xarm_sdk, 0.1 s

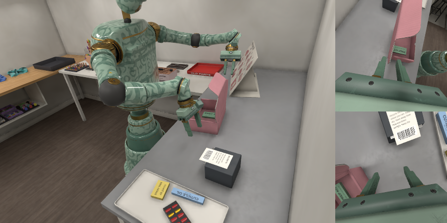R 468 -257 124, 26 -8 -96, -28 -96 1, 68. L 552 167 228, -2 -62 -78, -100 1 1, 27. Base. Camera 691 -937 671, -39 76 -52, 92 38 -13
right.set_servo_cartesian([468.1, -257.5, 124.5, 179.6, -15.7, -16.4])
right.set_gripper_position(526)
left.set_servo_cartesian([552.0, 166.5, 228.2, 179.2, -38.6, -90.2])
left.set_gripper_position(211)
base.move(0.0, 0.0, 0.0)

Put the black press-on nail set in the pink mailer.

right.set_servo_cartesian([473.2, -328.8, 124.5, 179.1, -16.0, -20.8])
right.set_gripper_position(557)
left.set_servo_cartesian([552.1, 166.8, 228.1, 179.2, -38.6, -90.2])
